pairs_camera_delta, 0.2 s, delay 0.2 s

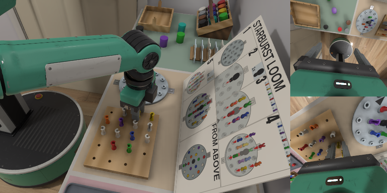R -20 45 594, -4 68 74, 42 -66 63, 22. L -52 -418 635, -4 68 73, -22 71 -67, 110. Camera 1302, 4 -68 -73

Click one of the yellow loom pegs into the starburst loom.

R: position x=-1 y=+3 z=+4 rotation rx=+0.0 ry=+0.1 rz=-0.1 | L: position x=+0 y=+0 z=+0 rotation rx=+0.0 ry=+0.0 rz=+0.0
